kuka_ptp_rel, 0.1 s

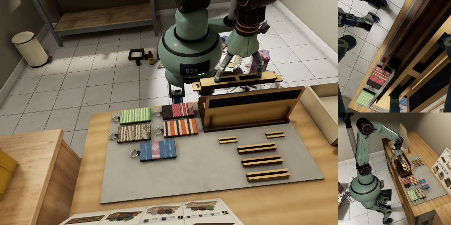R joints -13 6 122 0 51 14, 327 84 176, -13 -1 -99, 99 0 -13, 131, tips 0 -70 146, 65 38 147, -65 38 147. Torso joints 285. Base. Camera 845 -143 612, -65 -1 -76, 9 99 -8

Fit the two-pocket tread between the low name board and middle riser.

PTP_REL {A1 -1.35, A2 2.11, A3 1.21, A4 0.02, A5 -3.33, A6 1.33}
GRIP(142.1)
